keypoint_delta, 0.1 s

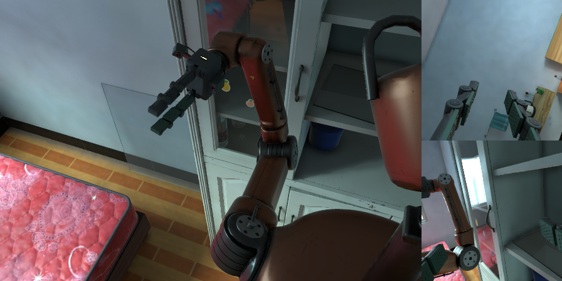R 432 649 502, -59 7 81, 80 -11 59, 138. L -145 554 516, -56 -4 -83, -11 99 3, 46. Camera 2228, -6 78 63, 100 8 0

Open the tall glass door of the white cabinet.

R500500499500500501500500501 L488543515555414465586427505
